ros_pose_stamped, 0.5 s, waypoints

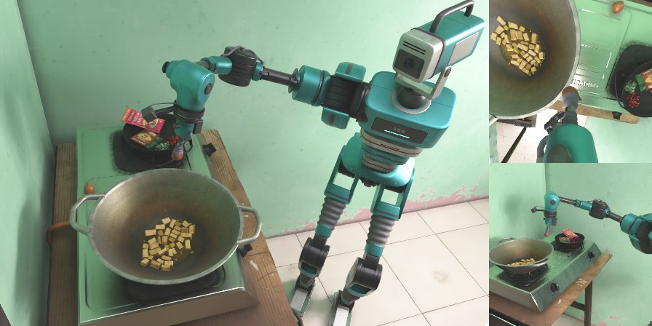R 482 -475 1040, 15 -13 -98, -41 -91 6, 0. Camera 1133 -103 1633, -74 -23 -63, -38 92 11
pose: {position: {x: 0.4817, y: -0.4753, z: 1.0405}, orientation: {x: 0.974, y: -0.204, z: 0.089, w: 0.050}}
gripper: {position: 0.0000}

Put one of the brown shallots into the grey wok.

pose: {position: {x: 0.5936, y: -0.4095, z: 0.9800}, orientation: {x: 0.984, y: -0.133, z: 0.112, w: 0.026}}
